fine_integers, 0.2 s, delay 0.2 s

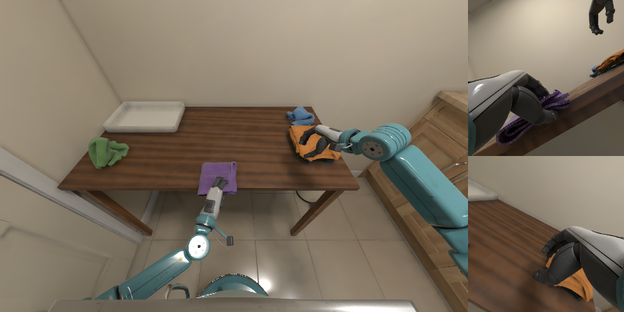R 537 -254 952, 16 34 -93, 99 0 17, 41, tips 15 19 124, 21 75 125, 4 75 125. L 459 35 814, 78 -30 -55, -57 -1 -82, 25, tips 15 -26 125, 21 -66 125, 4 -66 125. Base. Head 0 49. Camera 149 0 1353, 66 0 -75, 0 -100 0
53740,-25420,95233,-20613,-21314,-5508,4148,1488,1851,12406,2099,7470,12497,390,7529,12510,45948,3528,81446,-15793,18344,-11525,2526,1535,-2572,12470,2072,-6577,12538,374,-6618,12539,0,0,0,-7,8495

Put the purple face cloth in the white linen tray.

53762,-25428,95235,-20613,-21314,-5509,4129,1498,1833,12408,2096,7476,12494,395,7478,12505,45660,3541,81274,-15794,18349,-11528,920,1539,-3518,12429,2072,-5897,12548,397,-5916,12563,5,3,0,12,8501
